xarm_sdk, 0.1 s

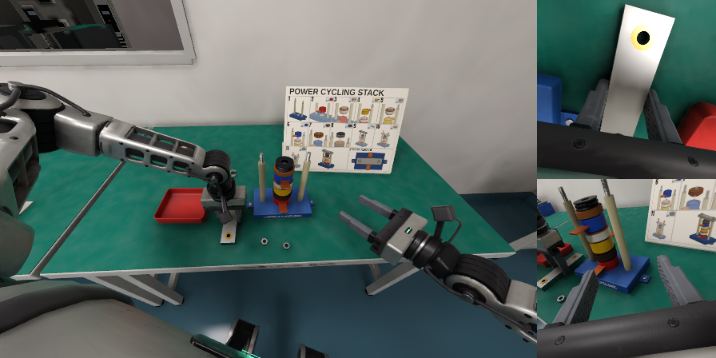R 414 -97 134, 57 80 -18, 82 -58 0, 68. L 364 223 14, 0 0 -100, -35 94 0, 40. Base. Head 17 46. Camera 117 24 489, 66 21 -72, 30 -95 0
right.set_servo_cartesian([413.6, -97.4, 134.1, -179.7, -79.8, 54.5])
right.set_gripper_position(526)
left.set_servo_cartesian([364.2, 223.3, 13.6, -179.8, 0.0, -159.8])
left.set_gripper_position(307)
base.move(0.0, 0.0, 0.0)
head.move(17.5, 45.9)

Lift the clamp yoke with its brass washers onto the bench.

right.set_servo_cartesian([413.4, -97.6, 134.1, -179.8, -79.9, 54.6])
left.set_servo_cartesian([363.2, 222.8, 13.1, -179.7, 0.0, -159.8])
left.set_gripper_position(415)
head.move(17.3, 45.7)
